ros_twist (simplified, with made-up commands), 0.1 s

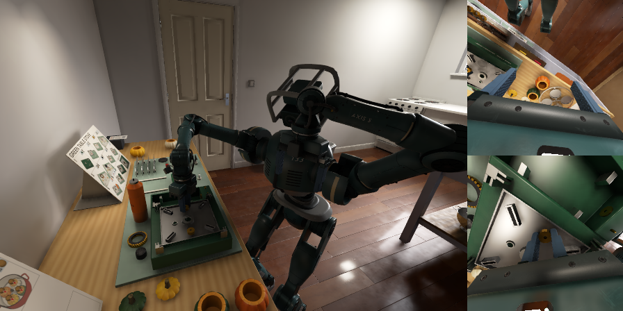R 467 -185 95, 0 0 -100, -90 -43 0, 23. L 309 171 327, 0 0 -100, 0 100 0, 110. Base. Camera 777 419 618, -62 -67 -42, -74 67 2

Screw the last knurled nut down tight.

right_twist: {linear: {x: 0.000, y: 0.000, z: 0.000}, angular: {x: 0.00, y: 0.00, z: 0.00}}
right_gripper: {position: 0.038}
left_twist: {linear: {x: 0.000, y: 0.000, z: 0.000}, angular: {x: 0.00, y: 0.00, z: 0.00}}
left_gripper: {position: 0.110}
cmd_vel: {linear: {x: 0.000, y: 0.000}, angular: {z: 0.00}}
